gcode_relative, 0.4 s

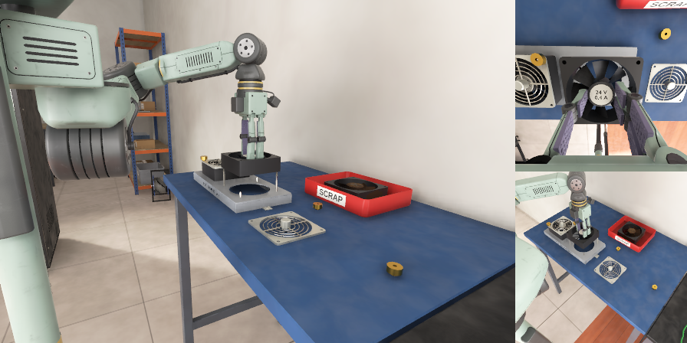R 591 0 131, 0 0 -100, -25 -97 0, 45. Base. Camera 95 -542 255, 68 70 -24, 72 -69 1

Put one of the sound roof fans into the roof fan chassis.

G91 G1 X0.0 Y-0.3 Z-7.8 A-0.3 B0.2 C0.0 S35.8
